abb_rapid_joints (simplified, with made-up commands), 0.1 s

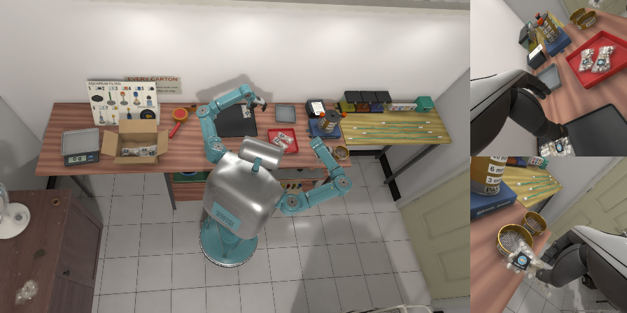R joints 103 38 -95 99 57 -98 107, 577 -236 126, 3 1 -100, 68 -73 1, 13, tips 15 28 124, 21 56 126, 5 58 125. L joints 79 54 -52 93 81 -76 -4, 572 277 171, 0 0 -100, -80 60 0, 70, tips 15 -5 124, 21 -89 125, 4 -89 125. Torso joints 276. Base. Camera -601 -218 1734, 44 22 -87, 59 -80 10
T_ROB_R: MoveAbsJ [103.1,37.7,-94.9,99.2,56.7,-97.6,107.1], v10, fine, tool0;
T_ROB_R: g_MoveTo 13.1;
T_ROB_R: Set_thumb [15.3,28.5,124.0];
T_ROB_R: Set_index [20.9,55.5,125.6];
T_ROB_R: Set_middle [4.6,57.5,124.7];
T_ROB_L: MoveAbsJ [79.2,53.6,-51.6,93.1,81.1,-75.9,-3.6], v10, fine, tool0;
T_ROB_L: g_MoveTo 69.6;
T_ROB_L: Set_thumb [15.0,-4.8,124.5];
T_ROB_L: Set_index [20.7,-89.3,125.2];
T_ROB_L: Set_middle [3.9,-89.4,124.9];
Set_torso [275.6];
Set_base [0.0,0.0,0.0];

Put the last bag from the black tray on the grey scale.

T_ROB_R: MoveAbsJ [103.8,32.1,-95.6,97.2,57.2,-94.0,103.5], v300, fine, tool0;
T_ROB_R: g_MoveTo 0.0;
T_ROB_R: Set_thumb [15.9,35.3,122.3];
T_ROB_R: Set_index [21.1,51.1,124.2];
T_ROB_R: Set_middle [4.7,56.0,124.1];
T_ROB_L: MoveAbsJ [75.9,53.7,-51.3,83.2,83.9,-72.1,-16.7], v400, fine, tool0;
T_ROB_L: Set_thumb [15.1,-4.3,124.5];
T_ROB_L: Set_index [20.7,-89.5,125.2];
T_ROB_L: Set_middle [4.0,-89.6,124.9];
Set_base [-0.1,0.1,0.0];
